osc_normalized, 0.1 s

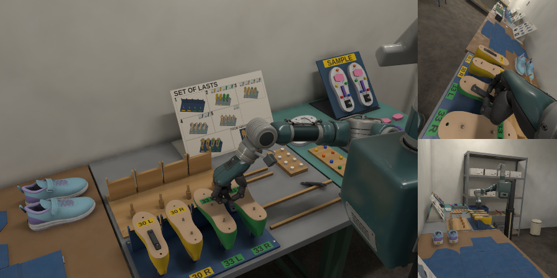R 349 295 144, -8 -1 -100, -5 100 -1, 4, tips 18 33 106, 18 60 108, 7 45 63, -10 42 56, -22 42 51. Base. Camera -438 536 880, 82 -19 -53, -25 -97 -3

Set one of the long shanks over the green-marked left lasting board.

[0.001, 0.065, -0.030, 0.002, -0.002, 0.077, 1.00, 0.000, 0.000, 0.000, 0.000, 0.000, 0.000, 0.000, 0.000, 0.000, 0.000, 0.000, 0.000, 0.000, 0.000, 0.000, 0.000, 0.000, 0.000]
